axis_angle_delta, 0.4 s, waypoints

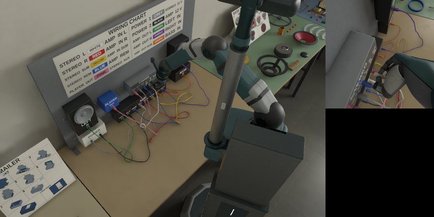R 283 616 196, -33 65 -68, 64 -37 -67, 0, tips 17 36 106, 18 57 108, 6 45 63. Base. Camera -711 147 1326, 60 23 -77, 36 -93 0

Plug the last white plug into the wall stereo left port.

position: 0.3 0.5 0.0; rotation: -0.66 -0.01 0.75 3.5; thumb: 0.0 1.1 -0.6; index: 0.2 -1.1 -0.7; middle: 0.0 0.0 0.0
base: 0.0 0.0 0.0
